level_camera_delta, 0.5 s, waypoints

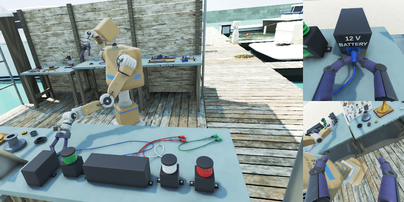R -627 280 1674, -11 73 -67, -80 34 50, 126, tips 0 -74 146, 0 74 147. L -594 657 825, -17 57 -80, -98 0 20, 9, tips 0 14 145, 0 -11 145. Base. Camera 1562, -3 41 91, 100 8 0

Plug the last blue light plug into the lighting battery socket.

R501500500500500500500 L499499484500500500492t500465477i500546464 B501500500
